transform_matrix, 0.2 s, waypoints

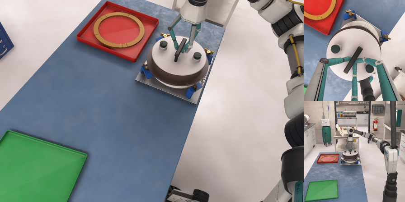R 455 -458 185, 0 1 -100, -100 1 0, 8, tips 0 -18 198, 5 4 196, -5 4 196. Base. Camera 391 167 794, 11 -51 -85, -92 -38 10
matrix: -0.007 -1.000 -0.004 0.455 -1.000 0.007 0.009 -0.458 -0.009 0.004 -1.000 0.185; gripper: 0.008; thumb: 0.000 -0.018 0.198; index: 0.005 0.004 0.196; middle: -0.005 0.004 0.196
base: 0.000 0.000 0.000

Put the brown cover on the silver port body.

matrix: -0.007 -1.000 -0.001 0.455 -1.000 0.007 0.002 -0.504 -0.002 0.001 -1.000 0.176; gripper: 0.017; thumb: 0.000 0.010 0.187; index: -0.005 -0.016 0.188; middle: 0.005 -0.017 0.188
